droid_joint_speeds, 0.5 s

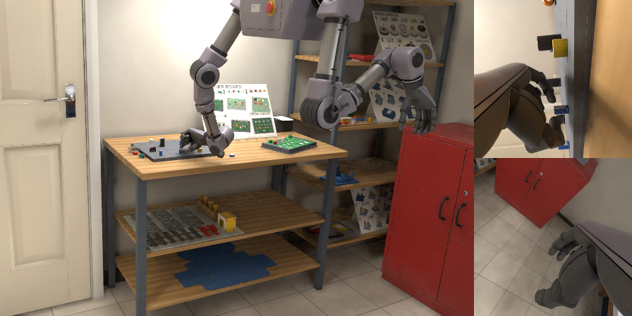R joints -15 3 140 0 -100 0, 313 -288 283, -21 -5 -98, 98 0 -21, 60, tips 15 9 125, 24 84 126, 5 84 125, -14 85 122, -36 84 110. L joints -34 13 57 -44 -83 96, -111 545 37, -81 32 -49, -23 -94 -24, 12, tips 16 -28 108, 23 -65 109, 5 -44 74, -11 -40 66, -27 -38 59. Torso joints 659. Base. Camera -896 -1263 564, 49 83 -27, 87 -50 6

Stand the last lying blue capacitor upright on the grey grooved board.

[0.00, 0.00, 0.00, 0.00, 0.00, 0.00, 0.37, 0.000, 0.000, 0.000, 0.000, 0.000, 0.000, 0.000, 0.000, 0.000, 0.000, 0.000, 0.000, 0.000, 0.000, 0.000, -0.32, 0.09, 0.71, 0.13, -0.32, -0.25, 0.89, 0.000, -0.002, 0.000, 0.000, 0.000, 0.000, 0.000, 0.000, 0.000, 0.000, 0.000, 0.000, 0.000, 0.000, 0.000, 0.000, 0.000, 0.000, 0.000]
